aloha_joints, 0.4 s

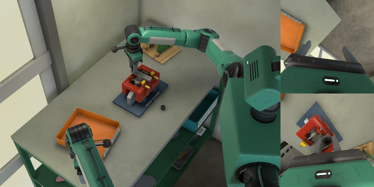R joints 29 69 -19 100 73 -105 166, 516 -541 170, 0 0 -100, 50 -86 0, 33. L joints 81 18 -77 81 80 -98 61, 653 46 202, 0 0 -100, 0 100 0, 110. Torso joints 675. Base. Camera 403 741 1415, 4 -67 -74, -100 -6 0
[1.421, 0.320, -1.348, 1.408, 1.399, -1.718, 1.061, 1.00, 0.514, 1.199, -0.327, 1.737, 1.276, -1.825, 2.897, 0.30, 0.675, 0.000, 0.000, 0.000]

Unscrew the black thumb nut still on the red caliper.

[1.421, 0.320, -1.348, 1.408, 1.398, -1.718, 1.061, 1.00, 0.514, 1.200, -0.330, 1.742, 1.270, -1.826, 2.900, 0.00, 0.675, 0.000, 0.000, 0.000]
